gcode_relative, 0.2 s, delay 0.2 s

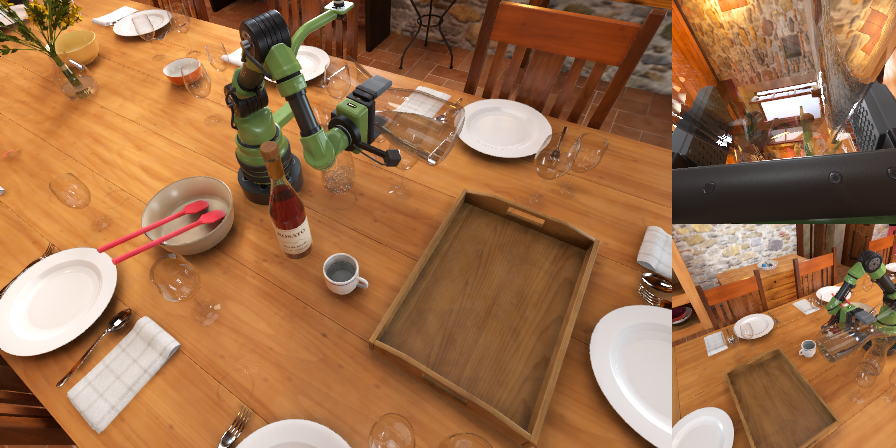R 296 81 1082, 9 100 0, -4 0 -100, 84. Camera 608 -468 1519, -39 47 -79, 82 56 -8

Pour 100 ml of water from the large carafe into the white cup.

G91 G1 X-0.5 Y-0.3 Z1.1 A0.0 B-0.6 C0.0 S73.9
